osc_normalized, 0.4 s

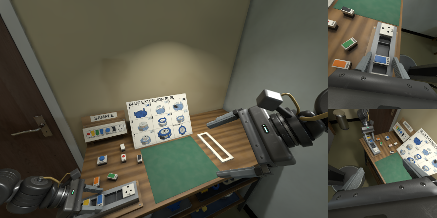R 378 -86 384, 21 73 -66, 91 10 40, 110. L 357 297 68, 34 -63 -70, -88 -48 1, 59. Base. Camera 140 12 614, 86 12 -49, 14 -99 0

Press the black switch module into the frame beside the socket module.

[0.000, 0.000, 0.000, 0.000, 0.000, 0.000, -1.00, 0.300, -0.104, 0.213, 0.017, 0.000, -0.039, -0.21, 0.000, 0.000, 0.000]
